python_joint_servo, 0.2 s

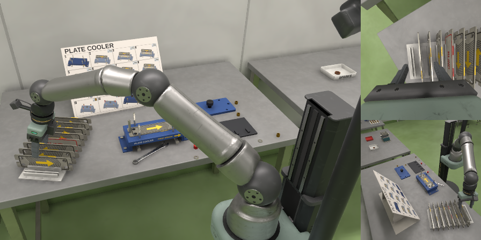R joints 43 50 7 60 -2 56 -15, 605 -449 107, 24 -10 -97, -39 -92 0, 68. Torso joints 462. Camera 461 558 856, -27 -77 -57, -95 32 2
arm.servo_j([0.758, 0.876, 0.131, 1.040, -0.034, 0.981, -0.267])
arm.gripper.move(0.068)
torso.move(0.462)

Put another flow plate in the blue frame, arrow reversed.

arm.servo_j([0.759, 0.875, 0.131, 1.043, -0.034, 0.980, -0.268])
arm.gripper.move(0.033)
